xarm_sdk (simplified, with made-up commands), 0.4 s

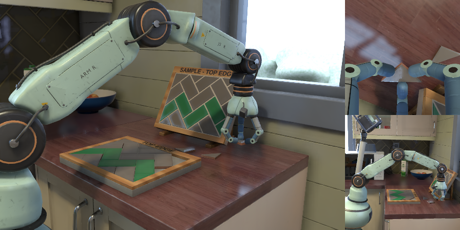R 596 -140 52, 1 -1 -100, -6 100 -1, 25, tips 0 -22 132, 17 9 132, -18 10 132. Base. Camera -265 -651 359, 71 66 -22, 68 -73 1
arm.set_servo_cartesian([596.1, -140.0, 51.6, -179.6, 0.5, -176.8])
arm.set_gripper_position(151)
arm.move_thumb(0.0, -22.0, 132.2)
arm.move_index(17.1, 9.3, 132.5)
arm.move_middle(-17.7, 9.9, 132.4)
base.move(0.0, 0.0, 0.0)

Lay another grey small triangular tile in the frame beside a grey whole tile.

arm.set_servo_cartesian([538.8, -121.0, 58.6, -180.0, 0.1, -210.4])
arm.set_gripper_position(63)
arm.move_thumb(0.0, -19.8, 130.9)
arm.move_index(13.2, 7.3, 130.5)
arm.move_middle(-14.1, 8.2, 130.4)
base.move(0.0, 0.1, 0.0)
